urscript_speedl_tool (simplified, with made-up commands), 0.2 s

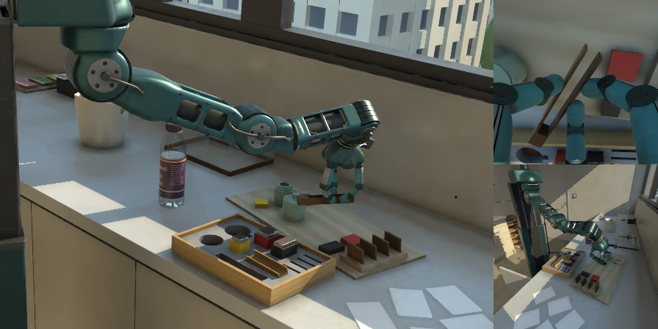R 262 686 1668, -2 100 9, 22 9 -97, 18, tips 0 -22 153, 13 7 150, -13 8 150. Base. Camera 1663, 2 35 94, 100 -7 0

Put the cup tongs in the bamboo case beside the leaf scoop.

speedl(in_tool([-0.001, 0.000, -0.002, 0.00, 0.00, 0.00]), a=5)
rq_move(250)
set_thumb([0.000, 0.001, -0.005])
set_index([0.000, 0.000, 0.000])
set_middle([0.000, 0.000, 0.000])
set_base([0.000, 0.000, 0.00])
